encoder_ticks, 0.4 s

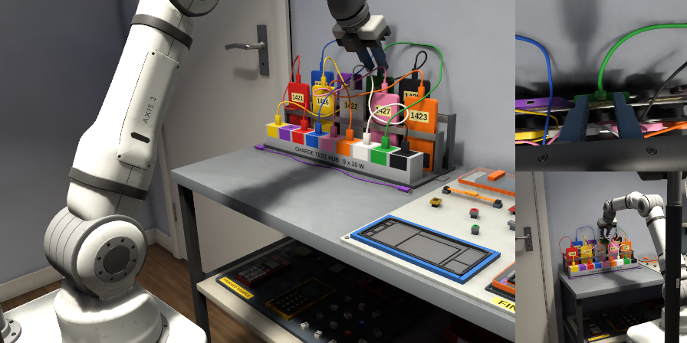R joints -1 25 72 -4 49 7, 759 -1 993, 57 -4 -82, -8 -100 0, 28. Torso joints 266. Base. Camera -181 -621 1152, 63 70 -34, 72 -69 -7
2039,2327,2871,2006,2602,2125,28,266,0,0,2048

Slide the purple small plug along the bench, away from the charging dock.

2030,2261,2894,1975,2675,2227,16,266,0,0,2048
